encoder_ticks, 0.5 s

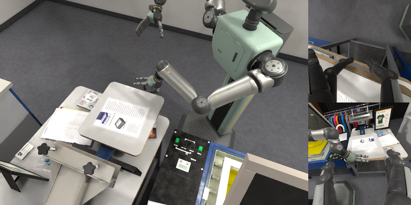R joints 24 135 -48 131 20 34 -167, 444 -335 1184, 58 67 -45, 72 -69 -10, 126, tips 0 -75 145, 23 74 147, 0 74 147, -23 74 147. L joints 67 -1 -75 82 -80 -38 117, 524 -165 887, 29 -27 -92, -66 64 -39, 28, tips 0 24 145, 23 -103 129, 0 -22 146, -23 -103 129. Torso joints 736. Camera 849 617 1926, -25 -53 -81, -92 40 2
2316,3588,1497,3541,2273,2436,150,126,0,-75,145,23,74,147,0,74,147,-23,74,147,2815,2033,1199,2981,1137,1617,3379,28,0,24,145,23,-103,129,0,-22,146,-23,-103,129,736

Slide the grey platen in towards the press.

2315,3587,1497,3540,2273,2437,150,126,0,-75,145,23,74,147,0,74,147,-23,74,147,2850,2061,1158,2988,1176,1665,3375,29,0,24,144,23,-103,129,0,-22,146,-23,-102,129,736
